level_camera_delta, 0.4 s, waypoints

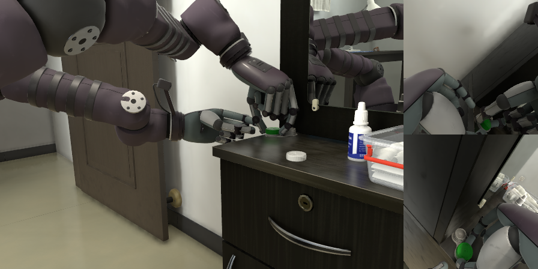R 136 151 722, 11 98 17, 83 0 -55, 12, tips 16 23 139, 15 61 140, 7 37 66, -9 36 58, -23 36 52. L 101 152 743, 87 12 -48, -48 -1 -88, 22, tips 15 -15 140, 15 -69 141, 6 -35 80, -9 -32 70, -22 -32 63. Camera 789, -1 21 98, 100 4 0

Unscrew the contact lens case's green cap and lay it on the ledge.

R500501500500500500488t500517496i502484495m500500500r500500500l500500500 L531504484500500500499t500500500i500500501m500500500r500500500l500500500
